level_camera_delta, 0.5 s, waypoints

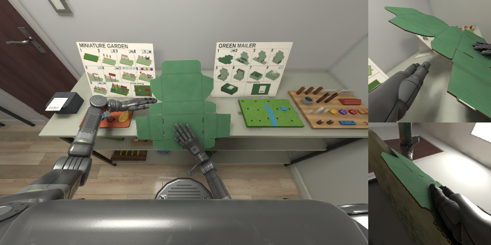R 3 631 333, -29 30 91, -51 -85 12, 29, tips 55 104 74, 27 143 97, 5 153 103, -17 144 99, -40 124 84. L -226 568 426, 49 87 -6, -75 38 -55, 28, tips 56 -104 75, 27 -143 97, 5 -150 106, -17 -145 97, -40 -123 85. Base. Head 0 55. Camera 1382, 0 84 55, 100 0 0

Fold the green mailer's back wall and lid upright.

R502505505499502497502t503497503i499501500m499497501r499501498l500500500 L607470532497524501499t500500500i500500500m500497496r500500500l500500500 B500500500
